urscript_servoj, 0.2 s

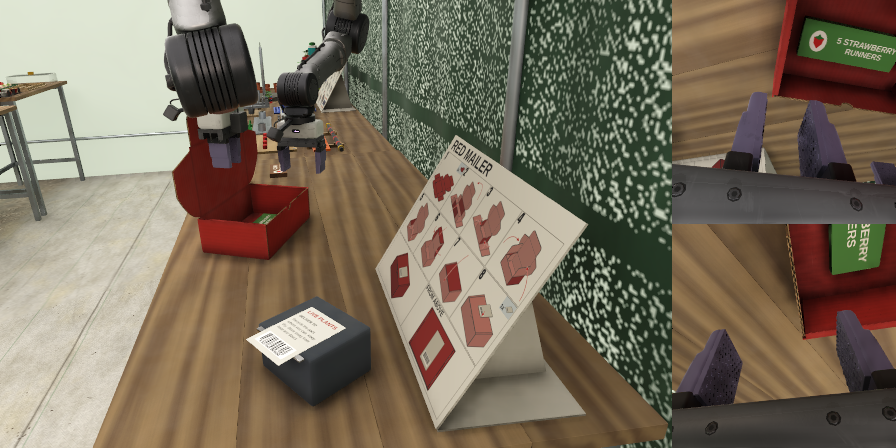R joints 26 31 -112 113 14 -76 -3, 99 -101 953, 0 1 -100, 94 33 0, 76. L joints -32 15 -38 125 -8 -91 59, 117 105 1017, 0 0 -100, 33 -94 0, 28. Torso joints 682. Base. Camera -653 741 1277, 57 -72 -39, -80 -60 -4
servoj([0.4592, 0.5344, -1.9623, 1.9803, 0.2433, -1.3275, -0.0496]) # right
rq_move(48) # right
servoj([-0.5556, 0.2671, -0.6558, 2.1817, -0.1452, -1.5849, 1.0263]) # left
rq_move(179) # left
set_torso([0.682])
set_base([0.000, 0.000, 0.0000])

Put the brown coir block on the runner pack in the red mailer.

servoj([0.4599, 0.5329, -1.9616, 1.9793, 0.2448, -1.3280, -0.0502]) # right
set_base([0.000, 0.000, 0.0177])
